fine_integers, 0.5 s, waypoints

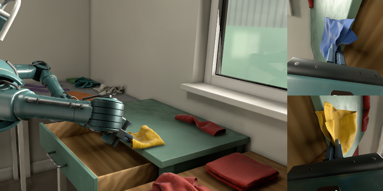R 533 -173 833, 81 0 -59, 59 1 81, 3. L 531 78 835, 86 2 -51, -51 0 -86, 3. Base. Camera -68 -1109 1291, 55 80 -24, 83 -56 4
53335,-17268,83347,16459,16586,8402,311,53106,7828,83544,-15939,15783,-8892,320,0,0,0

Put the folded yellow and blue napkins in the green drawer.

53339,-17268,83353,16505,16622,8363,0,49212,10028,93160,-20661,18240,-5074,0,-2,1,1
